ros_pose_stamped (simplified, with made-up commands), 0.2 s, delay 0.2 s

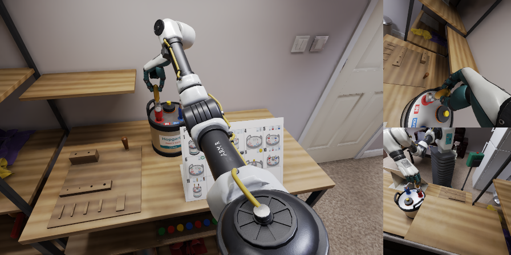R 543 -564 351, 0 0 -100, 94 35 0, 16, tips 15 30 125, 24 61 127, 6 61 126, -9 40 66, -21 39 59. Base. Head -56 38. Camera 53 -78 699, 42 -65 -63, -83 -56 2
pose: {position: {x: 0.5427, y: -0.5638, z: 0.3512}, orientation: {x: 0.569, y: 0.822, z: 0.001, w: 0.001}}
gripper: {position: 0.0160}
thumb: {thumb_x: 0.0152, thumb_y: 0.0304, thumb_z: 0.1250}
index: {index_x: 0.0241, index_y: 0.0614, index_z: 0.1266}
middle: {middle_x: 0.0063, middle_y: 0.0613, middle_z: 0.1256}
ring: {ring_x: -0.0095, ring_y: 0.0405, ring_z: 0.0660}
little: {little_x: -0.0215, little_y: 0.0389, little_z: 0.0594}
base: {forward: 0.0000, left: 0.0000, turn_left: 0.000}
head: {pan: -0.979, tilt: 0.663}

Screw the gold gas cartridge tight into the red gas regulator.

pose: {position: {x: 0.5418, y: -0.5630, z: 0.3516}, orientation: {x: 0.640, y: 0.769, z: 0.000, w: -0.001}}
gripper: {position: 0.0000}
thumb: {thumb_x: 0.0159, thumb_y: 0.0398, thumb_z: 0.1219}
index: {index_x: 0.0231, index_y: 0.0565, index_z: 0.1240}
middle: {middle_x: 0.0063, middle_y: 0.0590, middle_z: 0.1241}
ring: {ring_x: -0.0097, ring_y: 0.0404, ring_z: 0.0622}
little: {little_x: -0.0205, little_y: 0.0389, little_z: 0.0564}
